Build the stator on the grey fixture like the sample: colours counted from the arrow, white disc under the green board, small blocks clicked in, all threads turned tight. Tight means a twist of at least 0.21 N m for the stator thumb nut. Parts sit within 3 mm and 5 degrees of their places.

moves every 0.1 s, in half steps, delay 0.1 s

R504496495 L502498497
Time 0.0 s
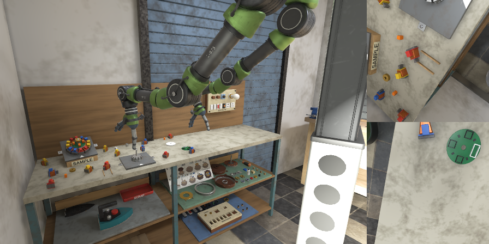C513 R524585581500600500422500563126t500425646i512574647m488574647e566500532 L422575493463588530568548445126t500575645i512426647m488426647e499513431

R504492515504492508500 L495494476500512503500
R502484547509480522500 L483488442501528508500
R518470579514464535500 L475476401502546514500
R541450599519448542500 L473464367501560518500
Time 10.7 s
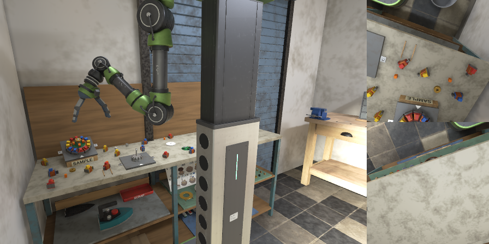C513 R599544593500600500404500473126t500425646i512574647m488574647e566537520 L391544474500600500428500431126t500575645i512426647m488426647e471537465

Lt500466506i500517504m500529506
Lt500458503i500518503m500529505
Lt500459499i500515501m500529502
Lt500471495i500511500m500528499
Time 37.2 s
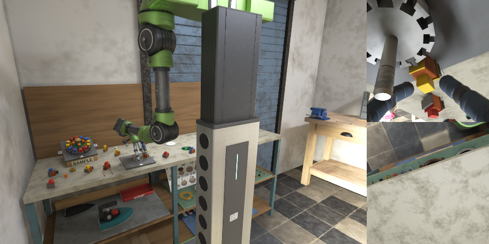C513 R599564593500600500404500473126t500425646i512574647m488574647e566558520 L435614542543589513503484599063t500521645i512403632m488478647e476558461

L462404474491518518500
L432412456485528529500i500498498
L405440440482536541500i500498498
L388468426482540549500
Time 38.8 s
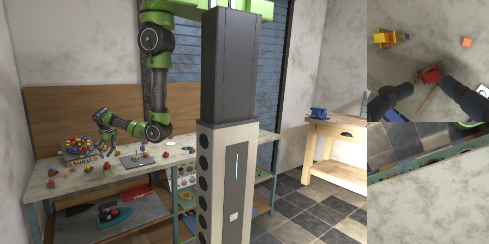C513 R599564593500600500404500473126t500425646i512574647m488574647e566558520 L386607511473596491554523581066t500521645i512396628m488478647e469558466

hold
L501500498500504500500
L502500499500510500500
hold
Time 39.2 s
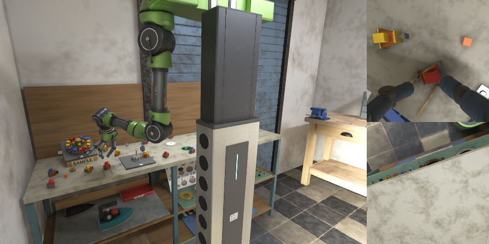C513 R599564593500600500404500473126t500425646i512574647m488574647e566558520 L386607511473596491555523580066t500521645i512396628m488478647e469558466

hold
L501498498
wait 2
L501498498500498500500
L501498496500496500500
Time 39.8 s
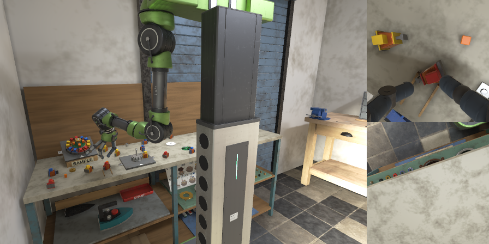C513 R599564593500600500404500473126t500425646i512574647m488574647e566558520 L386607511473596492558523578066t500521645i512396628m488478647e469558466

hold
hold
L501498498
hold
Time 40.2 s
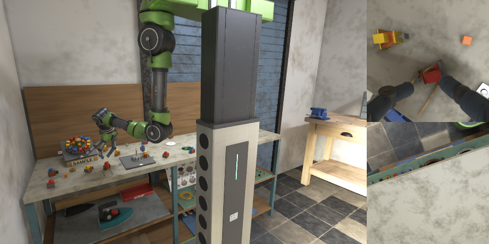C513 R599564593500600500404500473126t500425646i512574647m488574647e566558520 L386607511473596491557523579066t500521645i512396628m488478647e469558466

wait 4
L502500501
L504500501
hold
hold
hold
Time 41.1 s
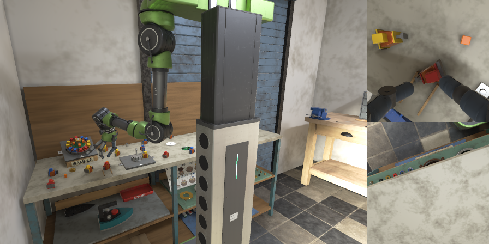C513 R599564593500600500404500473126t500425646i512574647m488574647e566558520 L386607511473596491557524579066t500521645i512396628m488478647e469558466

L501500496
L499500496
hold
hold
L501498498
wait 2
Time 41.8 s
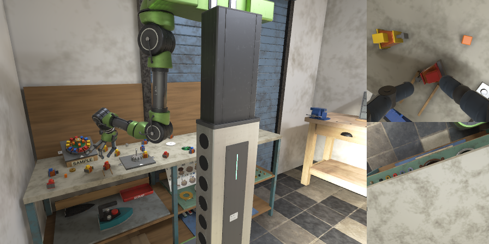C513 R599564593500600500404500473126t500425646i512574647m488574647e566558520 L386607511473596491557523579066t500521645i512396628m488478647e469558466

L501498498500502500500
hold
L500498500
hold
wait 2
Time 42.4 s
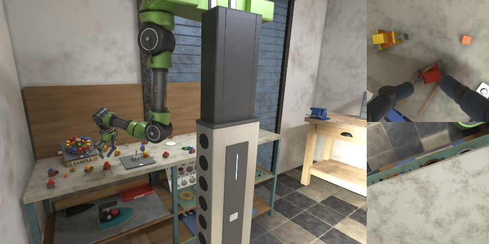C513 R599564593500600500404500473126t500425646i512574647m488574647e566558520 L386607511473596491557524579066t500521645i512396628m488478647e469558466

L501520498502496501500
L501542498502492501500
L501554498500492500500
L499550498
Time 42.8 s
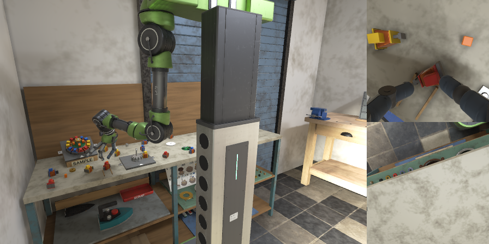C513 R599564593500600500404500473126t500425646i512574647m488574647e566558520 L386611511473596491555523580066t500521645i512396628m488478647e469558466

L499534498
hold
hold
hold
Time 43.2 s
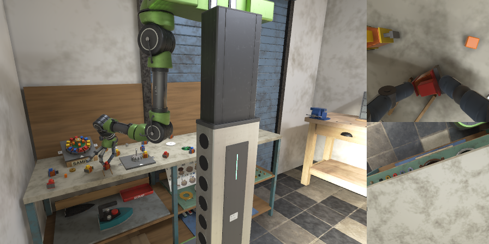C513 R599564593500600500404500473126t500425646i512574647m488574647e566558520 L385616511473596490554524581066t500521645i512396628m488478647e469558466

hold
Lt500495500m500506500
Lm500512496
Lm500512496
Lm500512496
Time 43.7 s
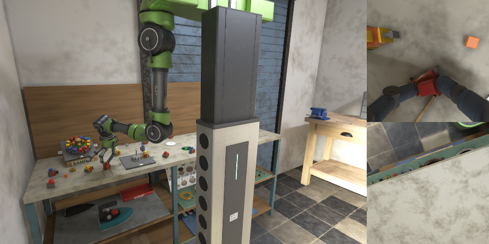C513 R599564593500600500404500473126t500425646i512574647m488574647e566558520 L385616511473596490554523581059t500517646i512396628m488485645e469558466

Lt500498500m500511495
Lt500496499m500511495
Lt500494499m500511495
Lt500492498m500511495
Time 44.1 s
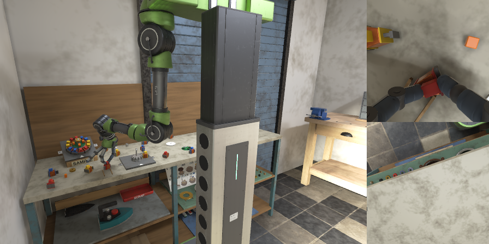C513 R599564593500600500404500473126t500425646i512574647m488574647e566558520 L385616511473596490554523581058t500518646i512396628m488490643e469558466

Lt500490497
Lt500489496
hold
hold
L501468498
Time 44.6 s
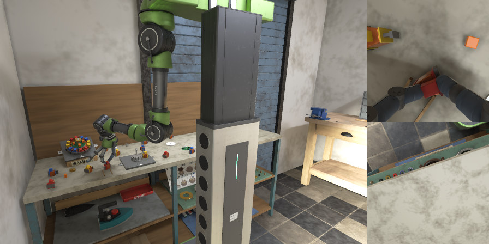C513 R599564593500600500404500473126t500425646i512574647m488574647e566558520 L385616511473596490554523581057t500517646i512396628m488490643e469558466

L502434501502496501500
L505394505502488501500
L513376514504478501500
L535382539504466501500
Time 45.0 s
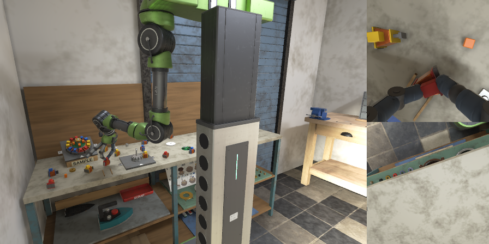C513 R599564593500600500404500473126t500425646i512574647m488574647e566558520 L386608511473596490552523582057t500517646i512396628m488489643e469558466

L556402566506458500500
L578438591508452500500
L588466606508450500500
L595488612510450501500
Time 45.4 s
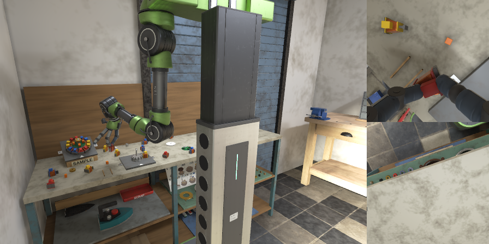C513 R599564593500600500404500473126t500425646i512574647m488574647e566558520 L393591520475596487533521592057t500517646i512396628m488489643e470558466

L596500615510452503500
L592520609508458502500
L583540596508466502500
L557560568506478500500
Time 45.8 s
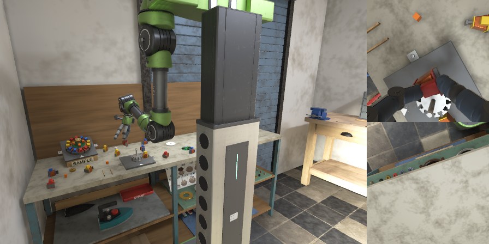C513 R599564593500600500404500473126t500425646i512574647m488574647e566558520 L408591539477596484507518598057t500517646i512396628m488489643e471558465

L533568537504488499500
L515552513
hold
hold
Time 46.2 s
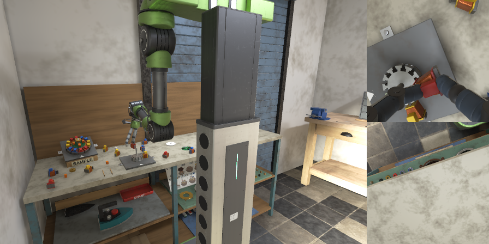C513 R599564593500600500404500473126t500425646i512574647m488574647e566558520 L416601547479596484497516599057t500517646i512396628m488489643e471558465

L501502498
hold
hold
hold
L500510492510502503500
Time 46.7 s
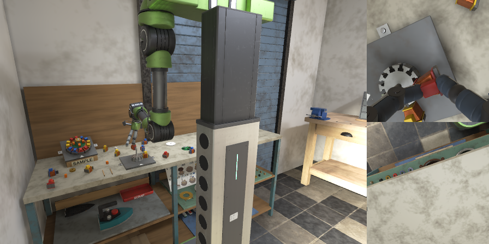C513 R599564593500600500404500473126t500425646i512574647m488574647e566558520 L416602548479597484497515599057t500517646i512396628m488489643e471558465

L500524485517504505500
L500532485515504504500
L501532490
L501526496
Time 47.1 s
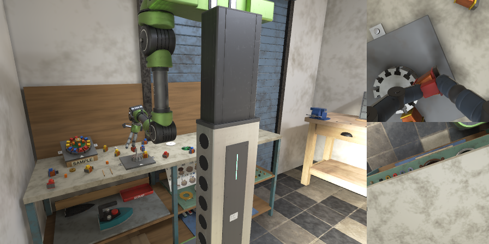C513 R599564593500600500404500473126t500425646i512574647m488574647e566558520 L416606546477597492498508600057t500517646i512396628m488489643e474558461

L501520498
L500516500
L501514498
hold
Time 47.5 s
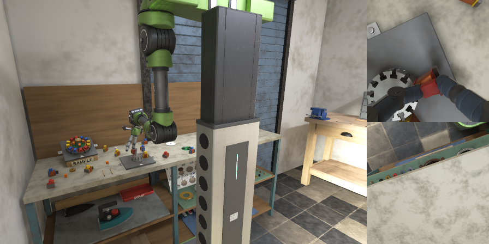C513 R599564593500600500404500473126t500425646i512574647m488574647e566558520 L416609546477597492499508600057t500517646i512396628m488489643e474558460

Lt500498499
hold
Lt500496498
Lt500493497
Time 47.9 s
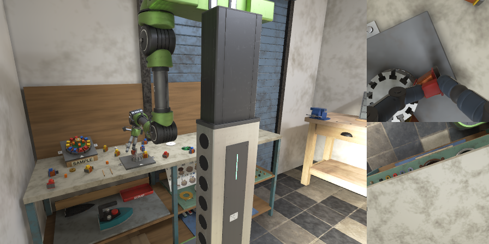C513 R599564593500600500404500473126t500425646i512574647m488574647e566558520 L416610546477597492499508600058t500519646i512396628m488491643e474558459

Lt500490496
L501502498504500501500t500487496
L501506498506500502500
L501512496508500502500
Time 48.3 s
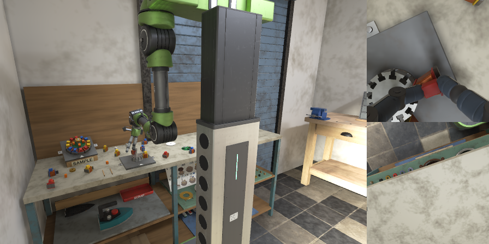C513 R599564593500600500404500473126t500425646i512574647m488574647e566558520 L416611546476597493499507600057t500517646i512396628m488490643e474558459

L501518496t500499500
L501516496t500498499
Lt500497499
L501504498t500493498
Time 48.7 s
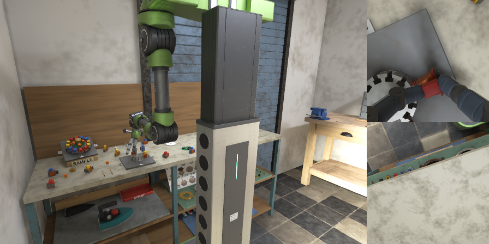C513 R599564593500600500404500473126t500425646i512574647m488574647e566558520 L416613546476597495499504600058t500519646i512396628m488491642e475558458

Lt500490497
Lt500488495
hold
Lt500507500m500495499
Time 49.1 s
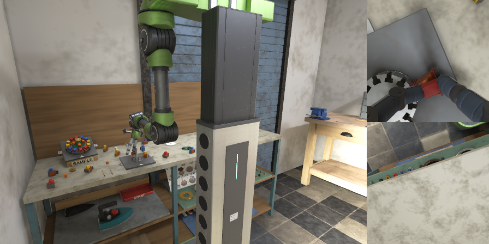C513 R599564593500600500404500473126t500425646i512574647m488574647e566558520 L416614546476597496499504600057t500518646i512396628m488491642e476558458

Lt500510500m500495499
Lt500511500m500495499
Lt500507500m500495498
Lt500500501m500493500
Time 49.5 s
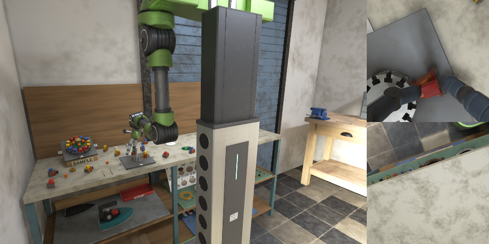C513 R599564593500600500404500473126t500425646i512574647m488574647e566558520 L416614546476597496499504600068t500527646i512396628m488486641e476558458

Lt500496500m500492502
Lt500494500m500496503
Lt500495499m500500502
Lm500502502
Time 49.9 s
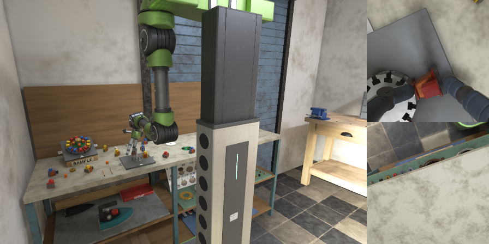C513 R599564593500600500404500473126t500425646i512574647m488574647e566558520 L416614546476597496499504600069t500524646i512396628m488479643e476558458

Lt500498500m500501502
Lm500500502
Lt500499500m500499502
Lm500499502
hold
Lm500499502
L498482499m500499502
L498448499498502501500m500498502
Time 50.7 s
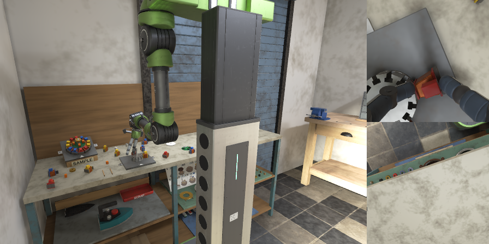C513 R599564593500600500404500473126t500425646i512574647m488574647e566558520 L416613546476597496499504600066t500521646i512396628m488479647e476558458

L478418510495506505500m500499500
L448404529488510511500m500500499
L411418550482516518500
L384448565477522523500
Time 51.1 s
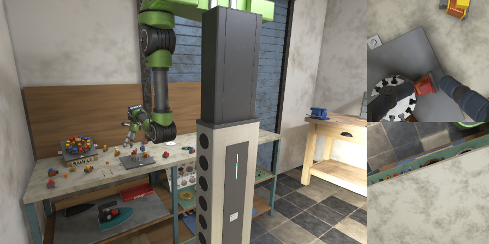C513 R599564593500600500404500473126t500425646i512574647m488574647e566558520 L411601549472596493502508600066t500521646i512396628m488478647e473558461

L368476575473526528500
L361492579472528532500
L361496579476530535500
L361498579479530536500
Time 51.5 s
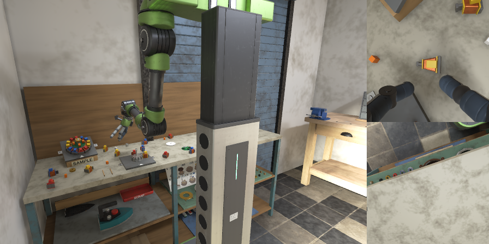C513 R599564593500600500404500473126t500425646i512574647m488574647e566558520 L389597561456588484514524596066t500521646i512396628m488478647e461557480

L362504575482528534500
L365516574485524531500
L387536561490520526500
L423558543495514517500
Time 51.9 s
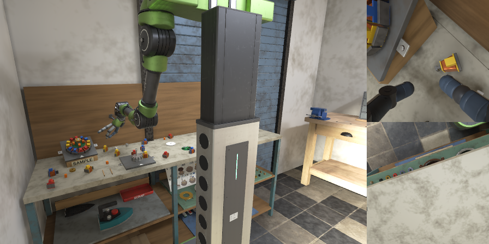C513 R599564593500600500404500473126t500425646i512574647m488574647e566558520 L366598574438577483522538590066t500521646i512396628m488478647e449551495

L459560521
L484542506
hold
hold
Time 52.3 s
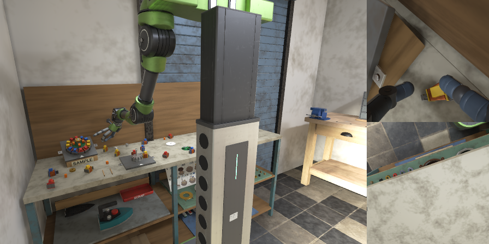C513 R599564593500600500404500473126t500425646i512574647m488574647e566558520 L358606578433573485524540588066t500521646i512396628m488478647e443546502

hold
hold
L500520500
L500540500499500502500
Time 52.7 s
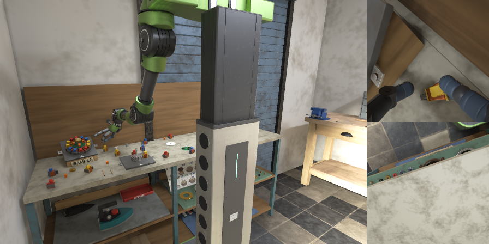C513 R599564593500600500404500473126t500425646i512574647m488574647e566558520 L358607578433573485524540588066t500521646i512396628m488478647e443546502

L501552498
L501548498
L501532498
hold
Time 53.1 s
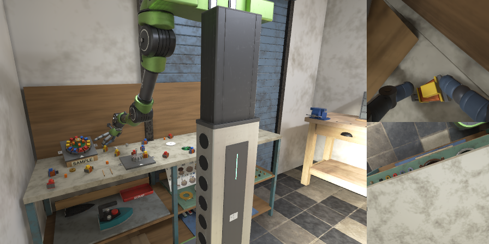C513 R599564593500600500404500473126t500425646i512574647m488574647e566558520 L358615578433572485524541588066t500521646i512396628m488478647e442545504

hold
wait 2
Lt500495500m500509498
Lm500512496
Lm500512496
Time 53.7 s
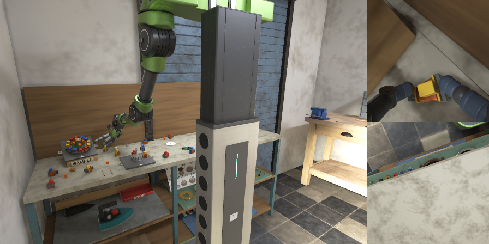C513 R599564593500600500404500473126t500425646i512574647m488574647e566558520 L358616578433572485524541588065t500520646i512396628m488479647e441545504

Lm500511495
Lt500497500m500511495
Lt500496499m500511495
Lt500494498m500511495
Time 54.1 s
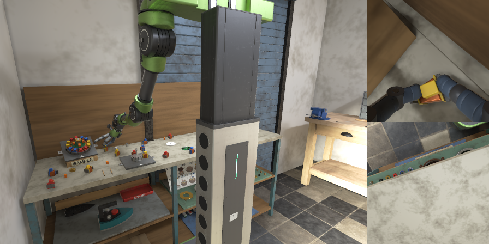C513 R599564593500600500404500473126t500425646i512574647m488574647e566558520 L358616578433572485524540588058t500518646i512396628m488489643e441545504

Lt500492497m500511495
Lt500490496
Lt500488496
hold
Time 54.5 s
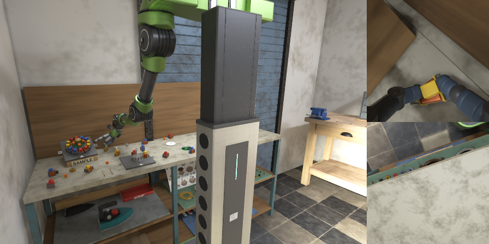C513 R599564593500600500404500473126t500425646i512574647m488574647e566558520 L358616578433572485524540588057t500517646i512396628m488489643e441545504

hold
L504464495498512508500
L505428491495526519500
L506408487478550533500
L504408485461568543500
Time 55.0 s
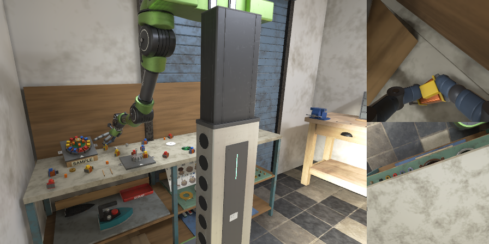C513 R599564593500600500404500473126t500425646i512574647m488574647e566558520 L358612578429570488527542586057t500516646i512396628m488489643e444547501

L501424482443580548500
L497442482432584549500
L497458480427586546500
L499466481423586543500
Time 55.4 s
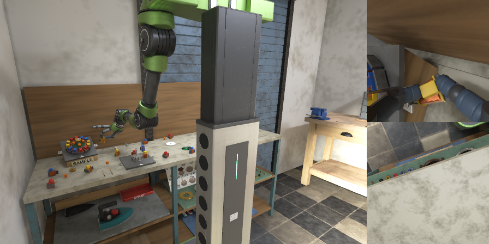C513 R599564593500600500404500473126t500425646i512574647m488574647e566558520 L358598576413549506543571556057t500516646i512396628m488489643e450552493

L509472482422586540500
L518478487423588538500
L534488491424590534500
L544498498425594531500
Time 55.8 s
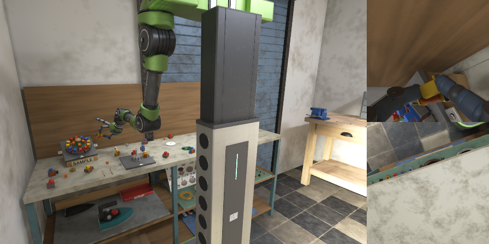C513 R599564593500600500404500473126t500425646i512574647m488574647e566558520 L359593574412535532537593498057t500516646i512396628m488489643e454554487

L557508506426596527500
L563510514427598523500
L564506524428598519500
L560498532429598517500
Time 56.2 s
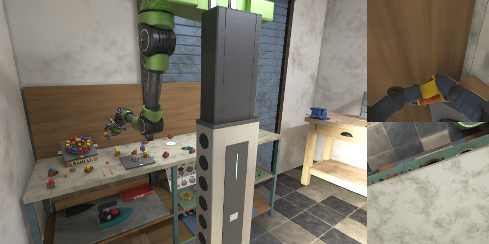C513 R599564593500600500404500473126t500425646i512574647m488574647e566558520 L367594575431542559506585447057t500516646i512396628m488489643e457556483

L553490532427598515500
L548486530426598512500
L543484518424598510500
L538484507423596507500
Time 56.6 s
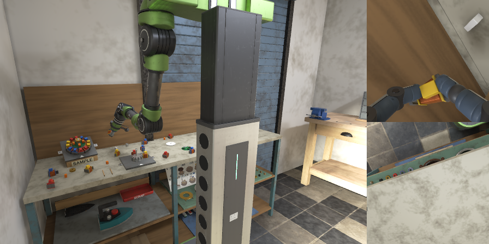C513 R599564593500600500404500473126t500425646i512574647m488574647e566558520 L377594581463564567462556426057t500516646i512396628m488489643e455554486

L537486486420594504500
L539486465416592503500
L544488440415588501500
L553490417411586498500
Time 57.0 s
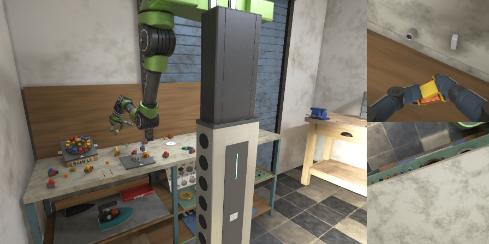C513 R599564593500600500404500473126t500425646i512574647m488574647e566558520 L384592580492589544423522440057t500516646i512396628m488489643e450551495

L563494395409582491500
L571496381406580486500
L575500369406578479500
L573504367408578474500
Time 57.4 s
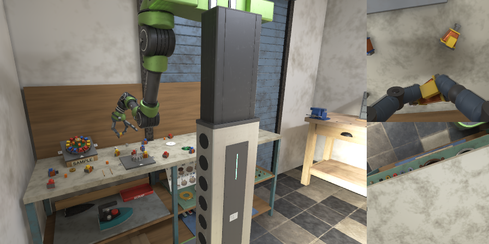C513 R599564593500600500404500473126t500425646i512574647m488574647e566558520 L394591563505600495403503476057t500516646i512396628m488489643e452551497

L567514374411578470500
L560526386420578467500
L543548416440570470500
L527564448464556473500
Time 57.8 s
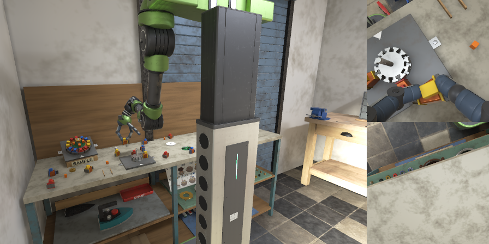C513 R599564593500600500404500473126t500425646i512574647m488574647e566558520 L405593542505583445403517516057t500516646i512396628m488489643e457553492

L513554475482536482500
L507532490
L503512497
hold
